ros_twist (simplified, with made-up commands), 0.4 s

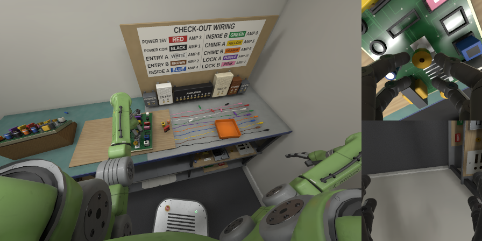R 319 -542 126, 0 0 -100, 98 20 0, 126, tips 18 -74 147, 18 74 147, -18 74 147, -18 -74 147. L 473 324 79, -8 3 -100, -38 -93 0, 30, tips 19 23 146, 18 -23 147, -18 -22 146, -18 22 146. Base. Camera 108 6 710, 62 5 -79, 9 -100 0

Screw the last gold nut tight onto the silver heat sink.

right_twist: {linear: {x: 0.000, y: 0.000, z: 0.000}, angular: {x: 0.00, y: 0.00, z: 0.00}}
right_gripper: {position: 0.126}
right_thumb: {thumb_x: 0.000, thumb_y: 0.000, thumb_z: 0.000}
right_index: {index_x: 0.000, index_y: 0.000, index_z: 0.000}
right_middle: {middle_x: 0.000, middle_y: 0.000, middle_z: 0.000}
right_ring: {ring_x: 0.000, ring_y: 0.000, ring_z: 0.000}
left_twist: {linear: {x: 0.003, y: -0.036, z: -0.001}, angular: {x: 0.00, y: 0.01, z: 2.13}}
left_gripper: {position: 0.030}
left_thumb: {thumb_x: 0.000, thumb_y: 0.000, thumb_z: 0.000}
left_index: {index_x: 0.000, index_y: 0.000, index_z: 0.000}
left_middle: {middle_x: 0.000, middle_y: 0.000, middle_z: 0.000}
left_ring: {ring_x: 0.000, ring_y: 0.000, ring_z: 0.000}
cmd_vel: {linear: {x: 0.000, y: 0.000}, angular: {z: 0.000}}
